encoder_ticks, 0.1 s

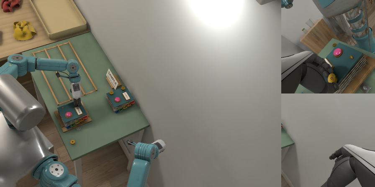R joints 74 83 -51 115 -107 77 -144, 468 -413 334, 0 0 -100, 100 -9 0, 72, tips 15 -12 123, 16 106 124, 6 44 74. L joints 68 36 -76 75 106 -75 -84, 469 165 87, 0 1 -100, 40 91 1, 27, tips 18 -25 125, 24 -67 126, 6 -67 126. Torso joints 332. Base. Camera -103 -664 1665, 47 33 -82, 70 -70 12
2894,2989,1470,3357,833,2921,414,72,15,-12,123,16,106,124,6,44,74,2821,2463,1189,2901,3251,1192,1090,27,18,-25,125,24,-67,126,6,-67,126,332,0,0,2048

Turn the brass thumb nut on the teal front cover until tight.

2893,2988,1469,3357,832,2920,414,71,15,-12,123,16,106,124,6,44,74,2782,2573,1182,3079,3152,1419,1444,26,16,-26,125,23,-67,125,6,-67,125,332,0,0,2048
